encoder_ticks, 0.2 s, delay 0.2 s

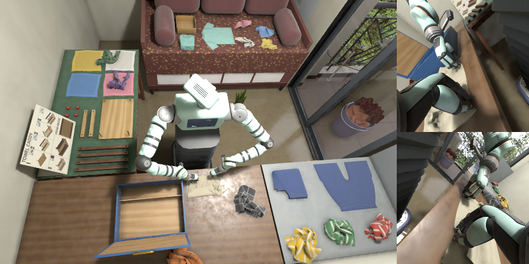R joints 82 45 -115 110 32 -16 50, 357 -52 13, 1 3 -100, 17 98 3, 7, tips 13 29 105, 17 49 105, 4 48 105. L joints 39 55 -70 120 55 -47 23, 334 94 13, 0 -2 -100, -39 92 -2, 6, tips 13 -30 105, 17 -47 106, 4 -50 105. Torso joints 259. Base. Camera 760 -206 1580, -44 13 -89, 10 99 9
2977,2561,742,3303,2414,1866,2611,7,13,29,105,17,49,105,4,48,105,2496,2670,1251,3416,2669,1509,2304,6,13,-30,105,17,-47,106,4,-50,105,259,0,0,2048

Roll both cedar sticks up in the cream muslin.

2976,2551,746,3297,2418,1863,2615,0,12,37,105,17,42,105,4,40,105,2500,2656,1251,3405,2668,1505,2308,0,13,-37,105,17,-39,104,4,-42,106,259,0,0,2048
